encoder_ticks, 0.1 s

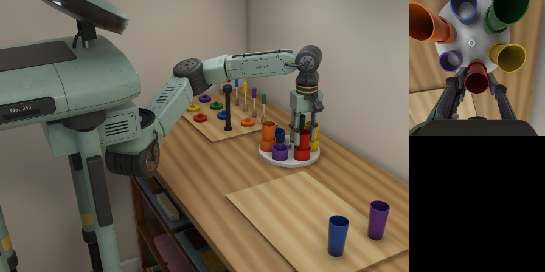R joints -45 104 79 89 -104 -101 -126, 764 -5 92, 0 0 -100, 99 -17 0, 42. Torso joints 610. Base. Camera -38 -1025 747, 37 81 -45, 90 -43 -3
1530,3232,2950,3058,864,901,611,42,610,0,0,2048

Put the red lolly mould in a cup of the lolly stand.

1530,3232,2950,3058,864,902,611,52,610,0,0,2048
